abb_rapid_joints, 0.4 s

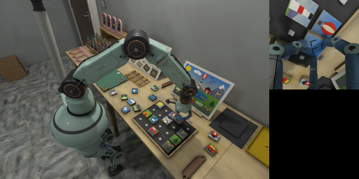R joints 34 46 86 6 42 -47, 457 -326 64, 0 0 -100, 99 15 0, 43, tips 0 -26 146, 28 14 147, -28 14 147. Torso joints 295. Base. Camera -41 -633 805, 37 63 -69, 85 -53 -4
MoveAbsJ [34.4,46.1,86.3,5.8,42.5,-46.9], vmax, fine, tool0;
g_MoveTo 43.0;
Set_thumb [0.0,-26.2,145.6];
Set_index [28.2,13.9,146.8];
Set_middle [-27.6,13.8,146.8];
Set_torso [294.9];
Set_base [0.0,0.0,0.0];

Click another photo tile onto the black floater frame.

MoveAbsJ [35.3,47.6,83.7,5.4,43.0,-44.4], vmax, fine, tool0;
g_MoveTo 28.4;
Set_thumb [0.0,-20.1,143.5];
Set_index [15.1,8.3,142.6];
Set_middle [-13.8,8.0,141.9];
Set_base [0.0,0.1,0.0];
